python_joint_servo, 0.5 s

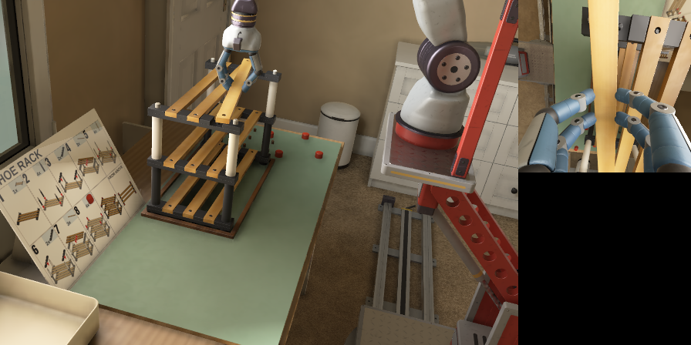R joints -12 24 111 0 45 3, 661 100 381, -1 0 -100, 99 15 -1, 24, tips 19 -19 146, 18 21 146, -18 21 146, -18 -19 146. Torso joints 573. Base. Camera 331 1356 855, 17 -86 -49, -96 -25 11
arm.servo_j([-0.201, 0.425, 1.944, 0.001, 0.783, 0.049])
arm.gripper.move(0.024)
arm.move_thumb(0.019, -0.019, 0.146)
arm.move_index(0.018, 0.021, 0.146)
arm.move_middle(-0.018, 0.021, 0.146)
arm.move_ring(-0.018, -0.019, 0.146)
torso.move(0.573)
base.move(0.000, 0.000, 0.000)

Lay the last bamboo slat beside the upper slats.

arm.servo_j([-0.028, 0.459, 1.954, -0.005, 0.741, 0.041])
arm.gripper.move(0.009)
arm.move_thumb(0.019, -0.002, 0.139)
arm.move_index(0.018, -0.005, 0.135)
arm.move_middle(-0.018, -0.005, 0.135)
arm.move_ring(-0.018, 0.005, 0.136)
